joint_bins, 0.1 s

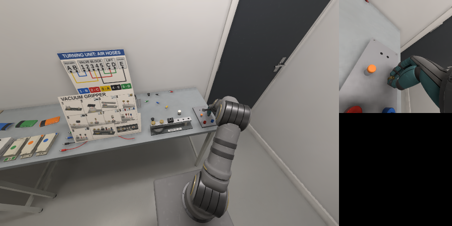R joints 35 40 3 90 18 14 -26, 540 -281 881, 0 0 -100, 91 -41 0, 8, tips 12 28 104, 18 50 105, 4 47 105. Torso joints 544. Base. Camera 18 141 1517, 68 -15 -72, -21 -98 0

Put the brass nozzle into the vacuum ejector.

128 128 128 128 128 128 128 20 128 126 128 128 127 128 128 129 128 128 128 128 128
